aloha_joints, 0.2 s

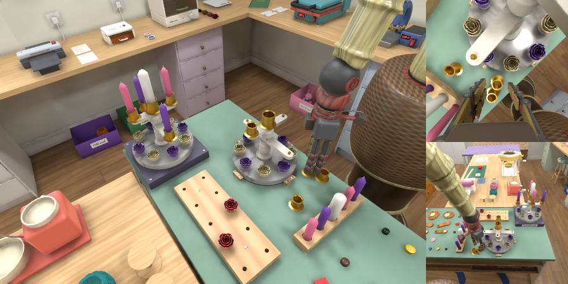R joints -39 9 46 106 0 18 33, 358 268 64, 1 1 -100, 11 -99 0, 54. Torso joints 279. Camera 468 812 639, 25 -67 -70, -96 -28 -7
[-0.684, 0.164, 0.810, 1.842, 0.002, 0.313, 0.575, 0.41, 0.279]

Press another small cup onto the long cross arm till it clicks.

[-0.684, 0.185, 0.819, 1.828, 0.002, 0.299, 0.575, 0.14, 0.279]
